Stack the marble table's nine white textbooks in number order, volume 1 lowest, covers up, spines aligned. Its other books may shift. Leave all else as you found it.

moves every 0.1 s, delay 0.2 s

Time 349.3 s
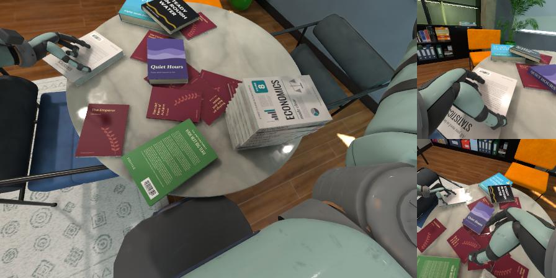C568 R506523327461577449474544586041t513503604i513575605m505537563e587517307 L419589342571568517523500403051t513501604i513412603m505463562e379558240 E476549

L504507488497514500500i498519501
L506507488497513500500t498496500i498518501
L508507489497513500500i498517501
L508507490497513500500i498517501
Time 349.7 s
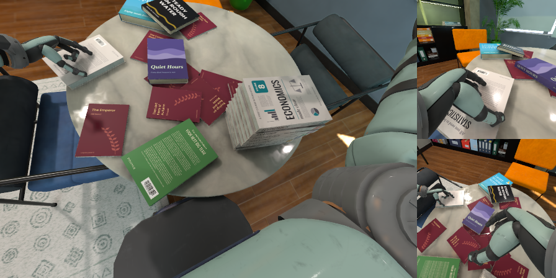C568 R506523327461577449474544586041t513503604i513575605m505537563e587517307 L420589337573568504506500400043t513497604i513419605m505463562e379561240 E476549

L507508492497510500500i498515500
L505508494497507500500t498495500
hold
hold
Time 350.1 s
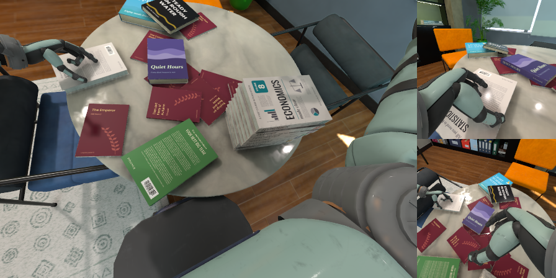C568 R506523327461577449474544586041t513503604i513575605m505537563e587517307 L423588332573568493489500401041t512498604i513425606m505463562e380562241 E476549

L501507498495502502500t499494500
L503507497492503503500t499493500
L506507494490503503500i497510499
L508507491490503503500t501500501i497505500
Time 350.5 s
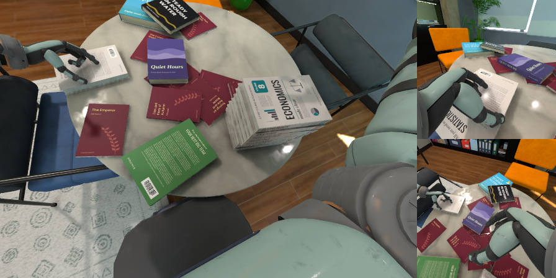C568 R506523327461577449474544586041t513503604i513575605m505537563e587517307 L424588331572568489486499401041t512498604i513427606m505463562e380562241 E476549

L510507488493502502500t501504501i497500500e496489500
L511508486495502502500i497496500
L511508485i497493500
L512508484497503501500i496491500
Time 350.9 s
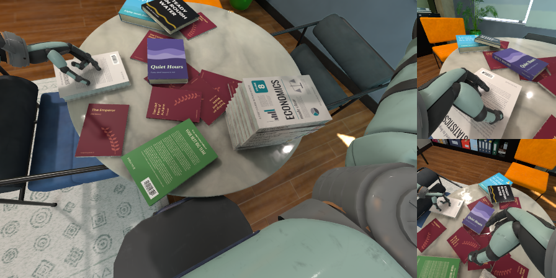C568 R506523327461577449474544586041t513503604i513575605m505537563e587517307 L428588328570569481484490402032t512494605i513437605m505463562e379558242 E476549

L512508485497503501500i496491500
L511509486497503501500i496491500
L509509487497502501500i496492500
L507509490i497494500
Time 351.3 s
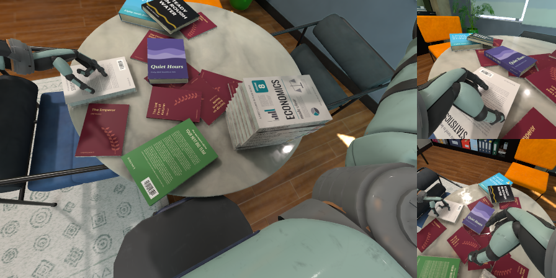C568 R506523327461577449474544586041t513503604i513575605m505537563e587517307 L433587322569570479481489402037t512497605i512430605m505463562e377556238 E476549

L504509495496501501500
hold
L501509499i496500499
Li496501499
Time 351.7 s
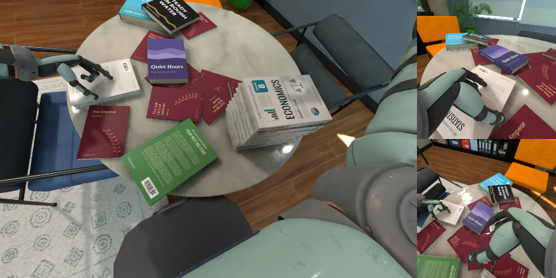C568 R506523327461577449474544586041t513503604i513575605m505537563e587517307 L436587318568570478480489403042t512497605i513421606m505463562e376556236 E476549

hold
L500508499i496502500
L500506499i495503500
L500503499497501501500i495504500
L498499499
L492494499i497505500
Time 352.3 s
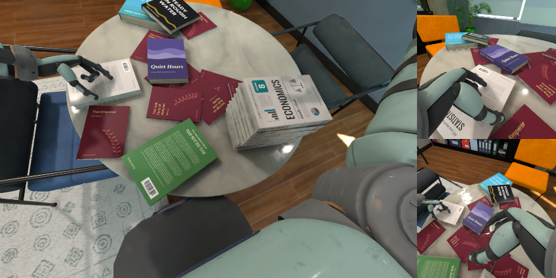C568 R506523327461577449474544586041t513503604i513575605m505537563e587517307 L436587318568570477480488403042t512497605i513421605m505463562e376556236 E476549

L483489499498499501500i499504500
L473487499499495501500i502501500
L464492498499490501500i502499500
L457497498499487502500
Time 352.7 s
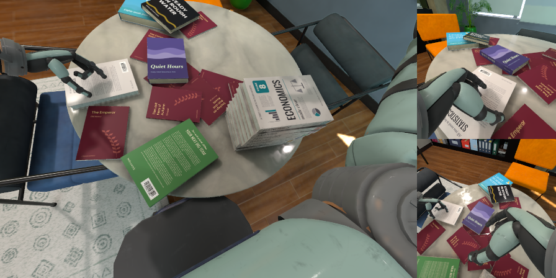C568 R506523327461577449474544586041t513503604i513575605m505537563e587516306 L433584317567570476480486403040t512497605i510425605m505463562e375553235 E476549

L454499499500486503500i501499500
L459501499500487502500
L469501499500490501500
L480501500500493501500
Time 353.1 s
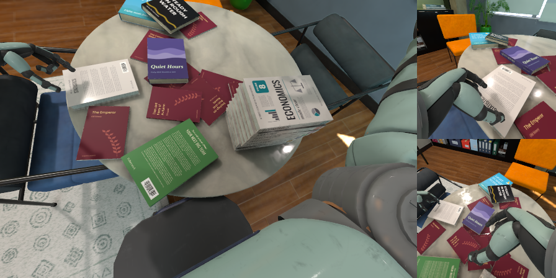C568 R506523327461577449474544586041t513503604i513575605m505537563e587516306 L415581316568572488499485401040t512497605i512425605m505463562e371549226 E476549

L490501501500497501500
hold
hold
L499502500
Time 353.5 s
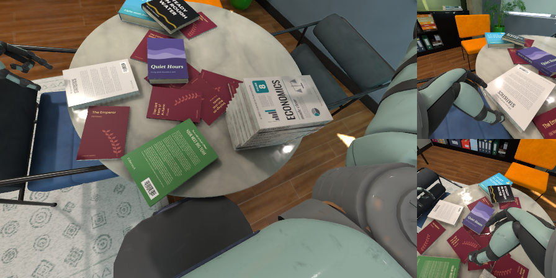C568 R506523327461577449474544586041t513503604i513575605m505537563e588516306 L406580316568573496510486401040t512497605i512425605m505463562e369547222 E476549

R498502501 L499503500e501494502
L499503501e502492502
Re509495493 L499503501e504492502
R498502501e510492492 Le506492502
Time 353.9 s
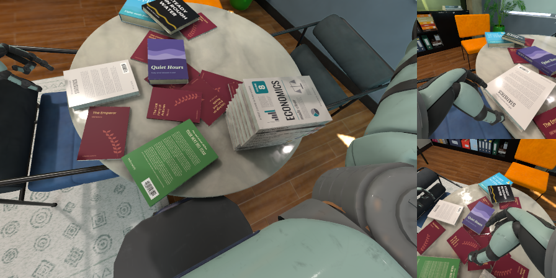C568 R506524328461577449474544586041t513503604i513575605m505537563e587517307 L406582317568573496510486401040t512497605i512425605m505463562e369548222 E476549

R498502501499501500500e511489490 Le507490501
Re512488489 Le508489502
R499502501500500499500e511487489 Le509488502
Re511486489 Le510488502
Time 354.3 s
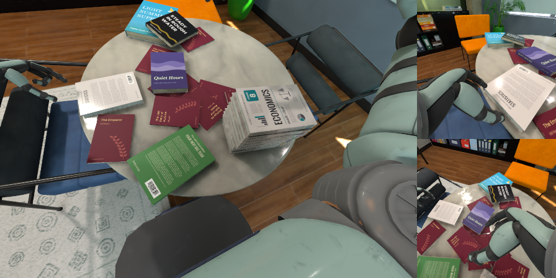C566 R504533332461576449474544586041t513503604i513575605m505537563e587522310 L404590321568573496510486401040t512497605i512425605m505463562e369553226 E476549

Re511486489 Le511488502
Re510487490 L498502501e511487502
R498501501e510488490 Le510488502
Re509489491 Le509490502
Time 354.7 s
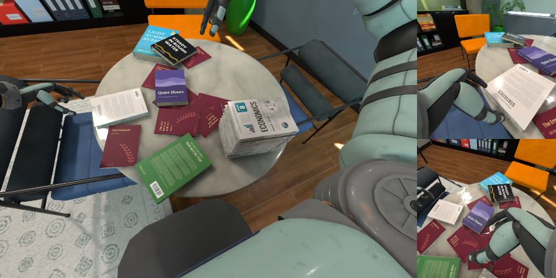C563 R500545338462577449474544586041t513503604i513575605m505537563e585528314 L400603327568573497510486402040t512497605i512425605m505463562e371561233 E476549

R498500501e509491492 L498501501e507491501
Re509493493 Le505492500
R498500501
hold
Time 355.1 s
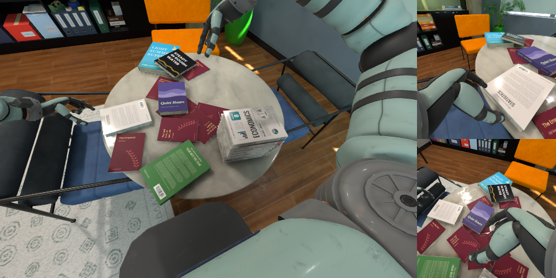C561 R498554343462577448474544586041t513503604i513575605m505537563e584532317 L398612331568573497511486402040t512497605i512425605m505463562e374567238 E476549

hold
hold
hold
R499499500
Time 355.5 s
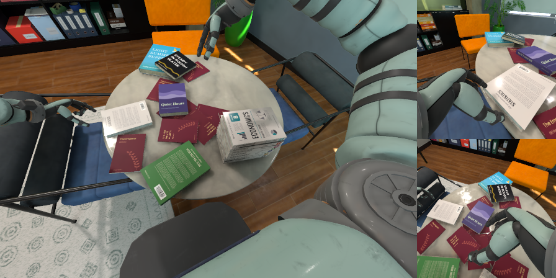C561 R498555344462577448474544586041t513503604i513575605m505537563e584532317 L398613331568573497511486402040t512497605i512425605m505463562e374567238 E476549

R498500501
R493506502500499500500 L497500501
R487512503499498500500
R478521505498498500500 L496499501
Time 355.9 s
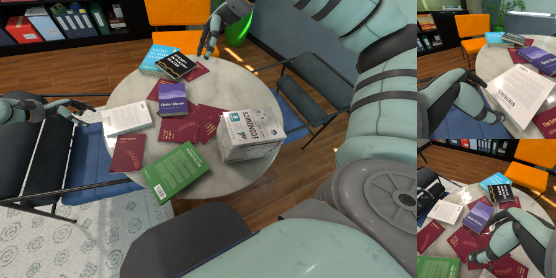C561 R497555344462577449474544586041t513503604i513575605m505537563e584532317 L398612331568573497511486402040t512497605i512425605m505463562e374567238 E476549

R470529507498497500500 L496499500
R466535508498496500500
R464537509498495501500
R463538509499495501500
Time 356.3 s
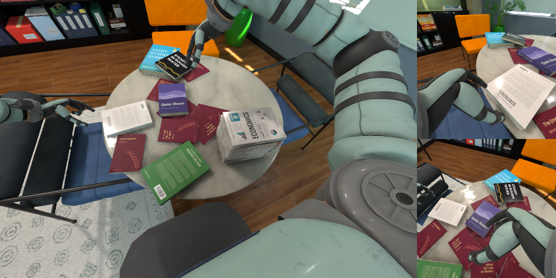C561 R487565346465575445470547583041t513503604i513575605m505537563e576537321 L397612331568574497511486402040t512497605i512425605m505463562e374566238 E476549

R463537508499496500500
R463538508498496500500
R462539509498496501500
R462538509499496501500
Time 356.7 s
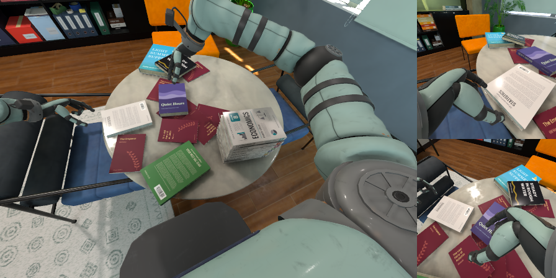C561 R472582349469573439463549579041t513503604i513575605m505537563e561548326 L397612331568574497511486402040t512497605i512425605m505463562e374566238 E476549

R463537509499496500500
R465536509499496500500
R468533508499496500500
R475525506499497500500
